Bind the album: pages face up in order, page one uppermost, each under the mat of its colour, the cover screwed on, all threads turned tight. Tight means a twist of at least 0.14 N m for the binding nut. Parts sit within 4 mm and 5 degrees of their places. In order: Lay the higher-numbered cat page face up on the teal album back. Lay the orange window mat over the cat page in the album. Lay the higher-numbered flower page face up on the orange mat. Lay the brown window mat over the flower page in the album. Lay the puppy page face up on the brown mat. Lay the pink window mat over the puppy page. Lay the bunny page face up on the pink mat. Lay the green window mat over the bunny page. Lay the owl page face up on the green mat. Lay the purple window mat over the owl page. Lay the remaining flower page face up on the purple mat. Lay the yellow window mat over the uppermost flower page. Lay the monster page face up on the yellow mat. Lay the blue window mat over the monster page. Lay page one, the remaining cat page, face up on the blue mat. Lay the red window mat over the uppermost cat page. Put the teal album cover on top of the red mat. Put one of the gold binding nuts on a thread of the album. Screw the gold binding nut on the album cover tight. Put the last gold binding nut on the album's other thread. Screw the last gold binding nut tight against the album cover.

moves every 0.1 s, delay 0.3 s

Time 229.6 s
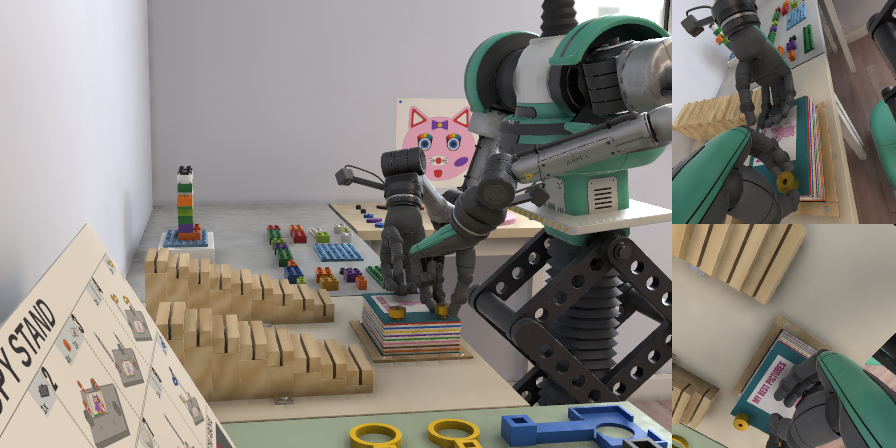C510 R525576552502535406494594535014t515532624i521561625m504562625r487562621l472564610e565568655 L543582529499600499545499411017t516468624i523437625m506436625r490459558l478459552e621500478

L499499500499553499500
L499499499499552499500t502473489r499499499e451508504
L499500499499552500500
L499499499498552500500
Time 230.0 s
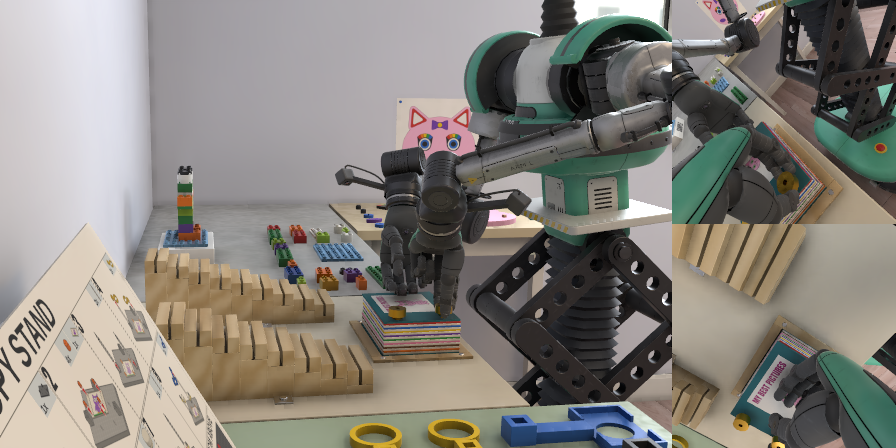C510 R524576552501535406494594535014t515532624i521561625m504561625r487562621l472564610e565568655 L543582529499600500471500404016t515468624i524438625m505437625r490459557l478458551e603505477

Rm500508502 L500499500498541500500
L500499500499526500500
L500499499500519500500
L500499499499517499500e487498504
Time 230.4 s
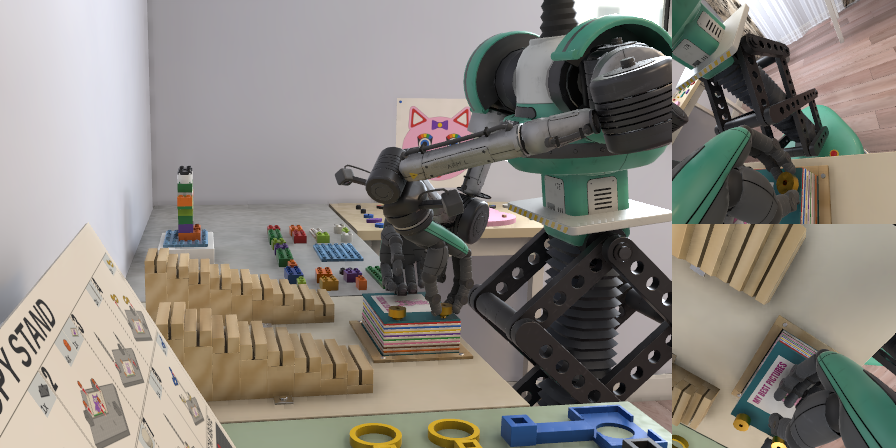C510 R524576552502535406494594535014t515532624i521561625m504561625r487562621l472564610e565569655 L542582529499600500415499447016t515468624i524438625m505437625r490458556l478458551e586507480

Rm500507501 L500499500499517499500
L500499500499518500500
L500500500500529500500
L500500500499541500500
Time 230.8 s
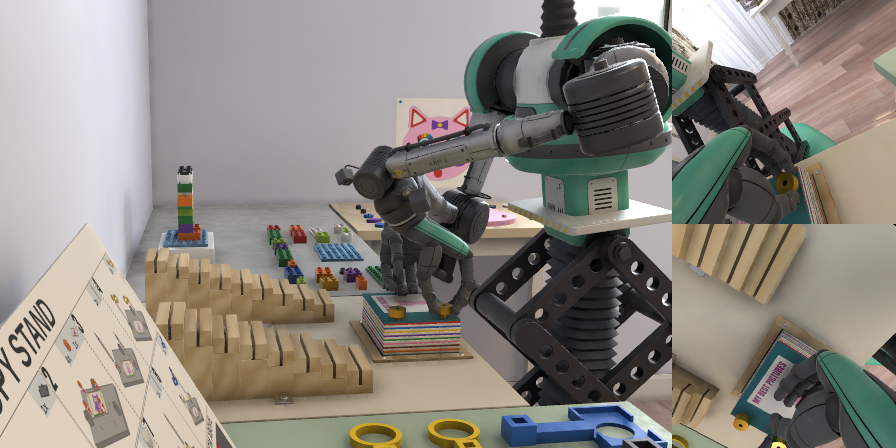C510 R524576552502535406494594535014t515532624i521561625m504562626r487562621l472564610e565569655 L542582529500600500404499472016t515468624i524438625m505437625r490458556l478458551e580507482

L500499500499538500500
L500499500499526500500e490498505
Rm500507501 L500499499499519500500
L500499499500517500500
